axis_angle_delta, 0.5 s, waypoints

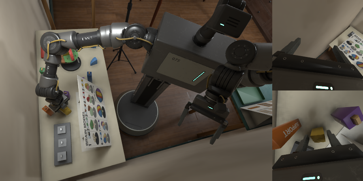R 362 -575 856, 0 0 -100, -94 34 0, 61. L 413 59 1430, 71 0 -71, -31 -90 -32, 110. Base. Camera 588 -237 1955, -43 8 -90, -27 94 21

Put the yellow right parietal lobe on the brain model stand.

right position: 0.1 0.3 -1.1; rotation: -0.06 -0.76 -0.65 0.2; gripper: 2.1
left position: 0.0 0.0 0.0
base: 0.0 0.0 0.0
